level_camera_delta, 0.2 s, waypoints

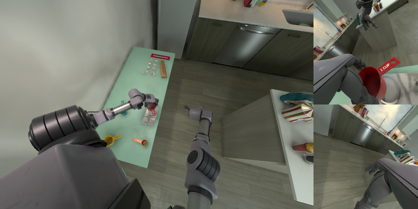R 316 822 282, 0 100 0, 81 0 59, 96, tips 15 -12 123, 26 105 124, 5 106 125, -16 106 122, -40 102 103. L -48 828 362, -1 100 1, -97 -1 -26, 82, tips 16 2 124, 25 -95 125, 5 -96 125, -12 -43 56, -28 -40 51. Base. Camera 956, 0 92 40, 100 0 0

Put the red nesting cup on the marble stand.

R500500500 L501499485500536500485t501479501i499511501m500510500r500500500l500500501 B500500500
